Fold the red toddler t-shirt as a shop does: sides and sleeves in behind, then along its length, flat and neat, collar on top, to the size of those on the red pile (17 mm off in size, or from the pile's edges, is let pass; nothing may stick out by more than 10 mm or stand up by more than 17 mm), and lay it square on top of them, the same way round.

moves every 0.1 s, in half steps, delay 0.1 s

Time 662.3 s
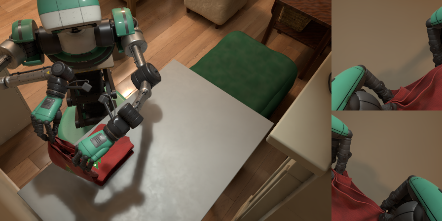C556 R416723374496589454465456417000t514540624i521553626m503550624r487547622l473549609e345714421 L442723355459589480564544563000t518462624i522448626m509446627r487453622l472451609e491732450

hold
R498504496 L500502498
R497508492500498502500e492496503 L499506494
R497512490e490490505 L499510490498500500500
R497510492498500500500e488490505 L499510492
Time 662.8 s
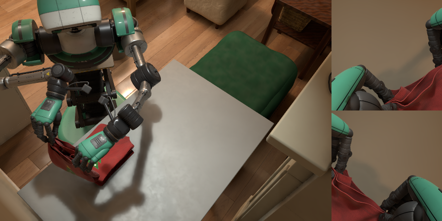C556 R415725372495589455466456417000t514540624i521553626m503550624r487547622l473549609e344714422 L442725353459589480564544562000t518462624i522448626m509446627r487453622l472451609e490731449

R497510494498500500500e494496503 L500512496498498500500
R500512496e494502501 L502512498
R502514498 L502514498
R502516502 L504516500
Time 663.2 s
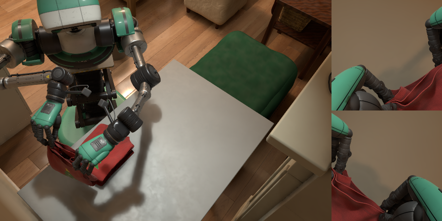C556 R415727371495589454466455417000t514540624i521553626m503550624r487547622l473549609e343714422 L442727353459589479564545563000t518462624i522448626m509446627r487453622l472451609e490733449

R502516504 L504516504
R505512506 L505512506
R507506509 L505506508
R507502511 L507502509
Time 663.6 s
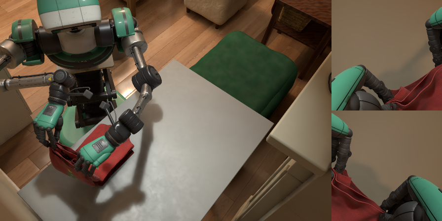C556 R416730372495589454466455417000t514540624i521553626m503550624r487547622l473549609e343715422 L443730353459589479564545563000t518462624i522448626m509446627r487453622l472451609e492736450

R510500515e506494499 L512498515
R512498519e508486501 L512498519
R514498521e510480503 L514500521
R514496523e508480503 L514496523
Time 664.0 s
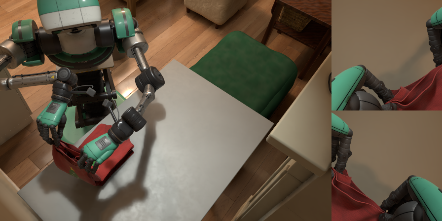C556 R419730375495588454466455417000t514540624i521553626m503550624r487547622l473549609e345712422 L445730357459589479564545563000t518462624i522448626m509446627r487453622l472451609e496739452

R513498525e512480503 L515498525e526510513
R513500523e510482503 L514502523
R514496519e510480503 L514496519
R512502519e513482505 L512502519
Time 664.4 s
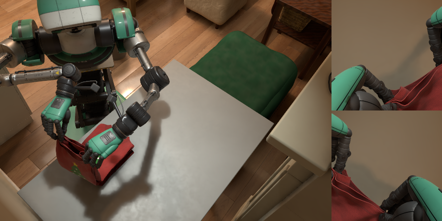C556 R421730380495588454466455417000t514540624i521553626m503550624r487547622l473549609e347709422 L448730361459589479564545563000t518462624i522448626m509446627r487453622l472451609e500741454

R512500517e510486503 L512498517
R510500517e509482505 L512500517
R510504517e513484505 L512502517
R510502517e511484505 L512502515
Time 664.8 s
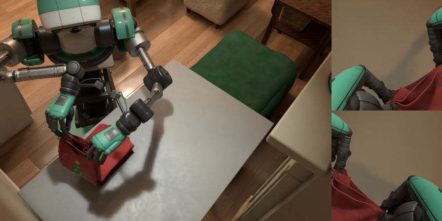C556 R424730383495588454466455417000t514540624i521553626m503550624r487547622l473549609e349705423 L450730365459589479564545563000t518462624i522448626m509446627r487453622l472451609e504743456

R510502517e509484505 L510502515
R510500515e509484505 L510500515
R510502515e509484505 L508500515
R509502513e511486505 L509502513
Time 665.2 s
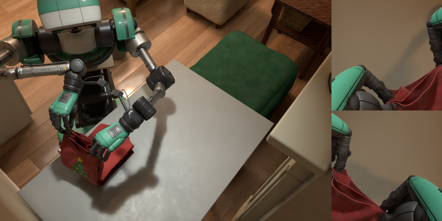C556 R426731386495589454466455417000t514540624i521553626m503550624r487547622l473549609e351702424 L452731367459589479564545563000t518462624i522448626m509446627r487453622l472451609e506745458

R507500513e509482507 L509502513
R507504513e509484507 L507504513
R507502513e509480509 L507500511
R505502512e511486507 L507504511
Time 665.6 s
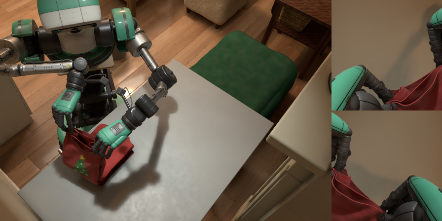C556 R428732389495589454466455417000t514540624i521553626m503550624r487547622l473549609e353699426 L454732370459589479564544563000t518462624i522448626m509446627r487453622l472451609e508747460

R503498506
hold
hold
hold
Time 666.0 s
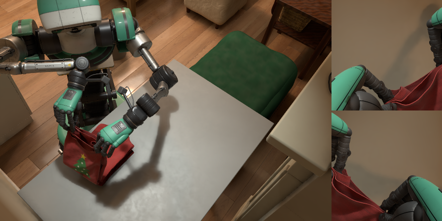C556 R428732389496589454466455417000t514540624i521553626m503550624r487547622l473549609e354698426 L454732371459589479564544563000t518462624i522448626m509446627r487453622l472451609e509747461

hold
L500498502
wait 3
R505502510e510494503 L505502508498500502500
R510506515498502502500e515488504 L508506515
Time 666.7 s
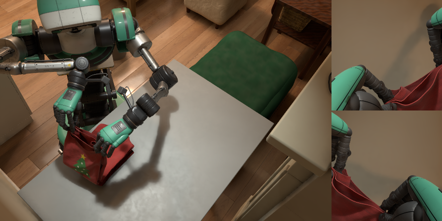C556 R428732390496589454466455417000t514540624i521553626m503550624r487547622l473549609e354697426 L455732371458588479564545563000t518462624i522448626m509446627r487453622l472451609e509748461

R512508521e519482508 L512508519498500502500
R514510521e517482508 L514508519
R514510521e517484508 L514512521
R512514521e519486508 L514512521
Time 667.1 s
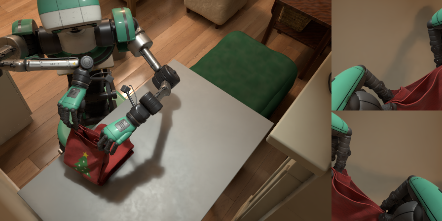C556 R431734394494588453466454418000t514540624i521553626m503550624r487547622l473549609e358694428 L457734375458588478563546562000t518462624i522448626m509446627r487453622l472451609e513751465

R514514523e519482510 L514514523
R515514525e524476516 L516514522498500500500
R515516525e526472519 L517518524
R515520525e528472521 L517518524
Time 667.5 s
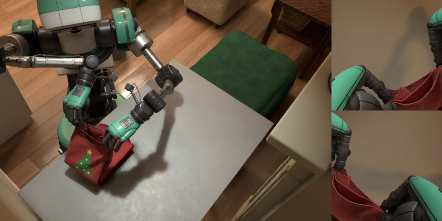C556 R434737398494588453466454418000t514540624i521553626m503550624r487547622l473549609e363690431 L460738379457588477563547562000t518462624i522448626m509446627r487453622l472451609e516755469

R514520523498500502500e530476521 L514518523
R514520523e530488513 L514522523498500502500
R514522523e526500503 L514524521
R514522523 L514522521
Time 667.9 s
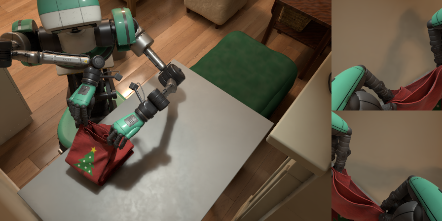C556 R437742403494588452467453418000t514540624i521553626m503550624r487547622l473549609e368687434 L463742384457587476562548562000t518462624i522448626m509446627r487453622l472451609e519759475

R512522521 L512522521
R512522519 L512524519
R510522517498500500500e525500505 L512522517
R510522517e523494510 L510522515
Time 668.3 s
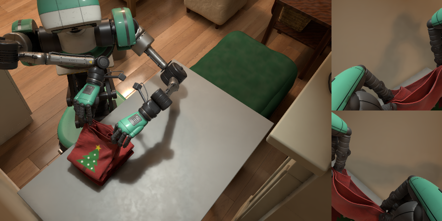C556 R439747406493587452467453419000t514540624i521553626m503550624r487547622l473549609e373688433 L466747388457587476562548562000t518462624i522448626m509446627r487453622l472451609e522762480

R510520515e523492512 L508520515498502500500
R507520513e521494512 L507520513
R505518512 L507518511
R505518512 L507520509
